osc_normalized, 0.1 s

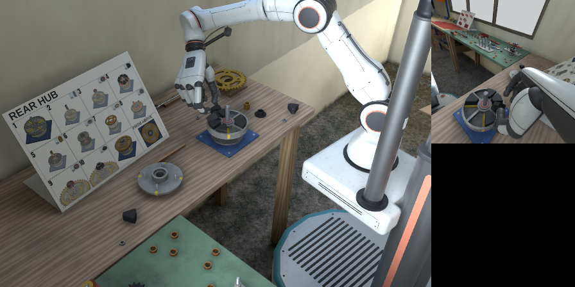R 474 318 106, -36 -14 -92, -49 87 6, 21, tips 24 37 155, 24 96 157, 9 62 104, -14 57 93, -31 56 84. Base. Camera -482 1052 957, 61 -47 -64, -62 -78 -1

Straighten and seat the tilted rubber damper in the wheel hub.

[0.013, 0.005, 0.007, 0.031, -0.085, 0.000, 0.68, 0.000, 0.000, 0.000, 0.000, 0.000, 0.000, 0.000, 0.000, 0.000, 0.000, 0.000, 0.000, 0.000, 0.000, 0.000, 0.000, 0.000, 0.000]
